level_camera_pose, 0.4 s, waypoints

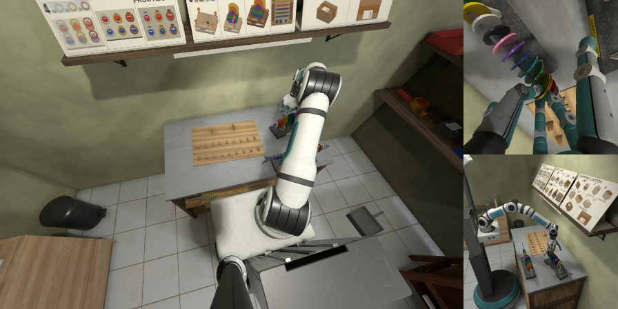R 349 722 725, -3 100 -3, -93 -4 -36, 1, tips 0 -9 147, 95 -31 143, 6 5 148, -6 7 147, -89 -29 145. Base. Head -14 59. Camera 897, 0 86 51, 100 0 0
R587681431497600497407496464001t500500500i500500500m500500500r500500500l500500500 B500500500 E500500

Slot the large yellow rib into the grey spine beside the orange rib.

R587682431498600496407496464000t500507496i505498497m494493495r505496496
